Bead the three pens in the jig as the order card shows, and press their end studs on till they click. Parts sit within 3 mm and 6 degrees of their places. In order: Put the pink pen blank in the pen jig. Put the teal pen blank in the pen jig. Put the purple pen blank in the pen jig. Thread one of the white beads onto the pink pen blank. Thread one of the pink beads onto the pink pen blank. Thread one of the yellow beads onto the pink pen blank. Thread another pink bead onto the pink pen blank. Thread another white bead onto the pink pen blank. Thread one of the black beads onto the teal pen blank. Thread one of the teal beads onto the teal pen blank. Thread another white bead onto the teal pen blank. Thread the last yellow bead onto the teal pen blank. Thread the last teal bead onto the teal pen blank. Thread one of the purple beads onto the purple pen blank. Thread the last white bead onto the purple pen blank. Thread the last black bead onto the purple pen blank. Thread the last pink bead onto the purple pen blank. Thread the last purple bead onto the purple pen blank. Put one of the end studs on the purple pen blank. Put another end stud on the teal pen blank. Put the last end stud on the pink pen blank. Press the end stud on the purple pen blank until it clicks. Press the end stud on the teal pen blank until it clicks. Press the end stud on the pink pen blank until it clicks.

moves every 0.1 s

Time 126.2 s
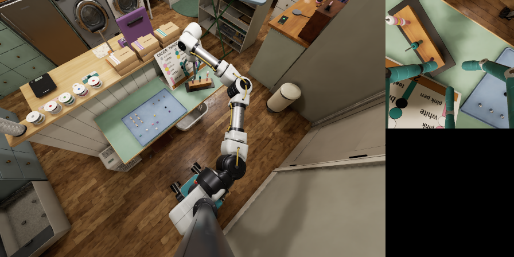C570 R497689417501600501427501431046t500470700i525515700m475515700e559641352

R461516451
R462520452
R462520452e497508501
R462520452e493507502
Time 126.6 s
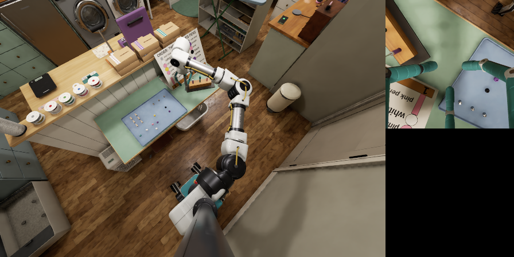C570 R483696399501600501427501431046t500470700i525515700m475515700e560644353

R462520452e491506502
R463521452e487507503
R463521453
R463520452
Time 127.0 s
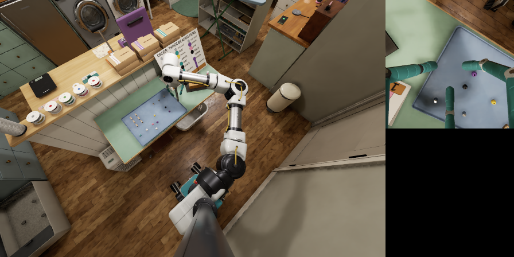C570 R469704382500600501427501431046t500470700i525515700m475515700e555646354

R463520453
R462520453
R463520453e475507502
R463520452e472506502
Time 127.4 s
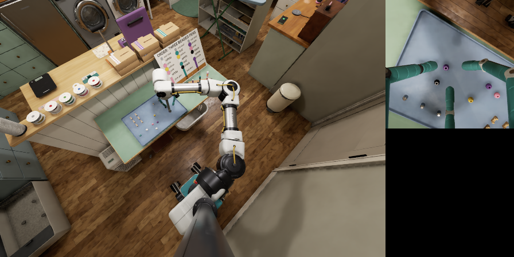C570 R456712365500600500427501431046t500470700i525515700m475515700e546650355

R463520452e469507501
R462521452e466510500
R462520454e465511498
R465519455e465511497
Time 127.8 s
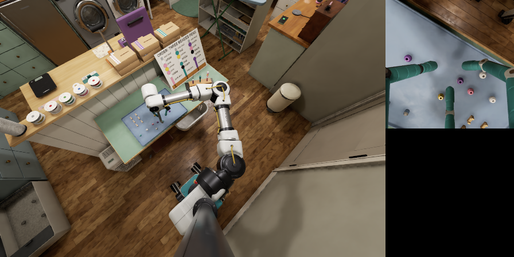C570 R443720348501600500427501431046t500470700i525515700m475515700e534652355

R467518458e467510496
R474514466
R482509476
R491504487
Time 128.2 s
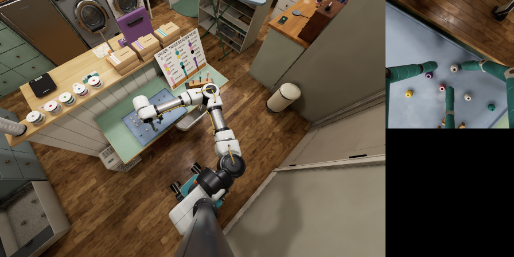C569 R433725336501600500427501431046t500470700i525515700m475515700e523654353

R497501494
hold
hold
R500499499
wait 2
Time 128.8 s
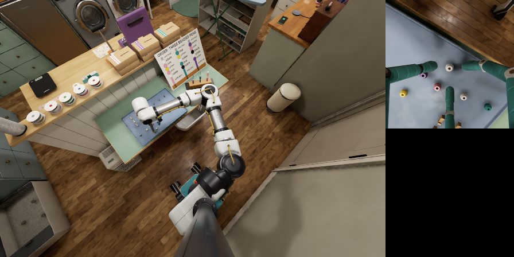C569 R432726334500600500427500431046t500470700i525515700m475515700e522655353

R500499499
R500499500
hold
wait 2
R500506498t500503500i498499500m503498500
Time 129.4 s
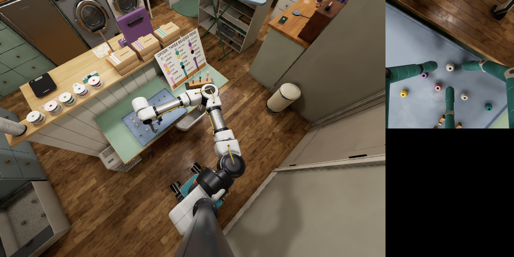C569 R432726335500600500427500431046t500470700i525515700m475515700e522655353

R500513498t500509500i493496500m508495500
R500518498t500502500i498499500m502499500
R500517498t500506498i492496498m507496498
R500513498t500503500i498499500m502499500
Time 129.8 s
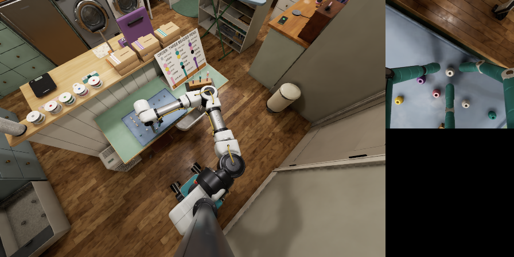C570 R432732335500600500427500431035t500476699i521512699m480512699e522658353

R500509498i496498500m504497500
R500505499t500503501i498499501m502498501
R500501499t500502499i497498499m503498499
Rt500506498i493496498m507496498
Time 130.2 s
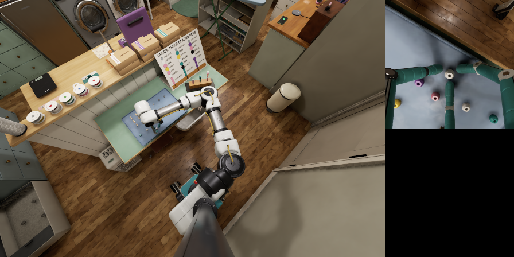C569 R432734335500600500427500431024t500481699i516509699m484510699e522660353

Rt500506498m508495498
hold
Rt500502500
Rt500502500i498498500
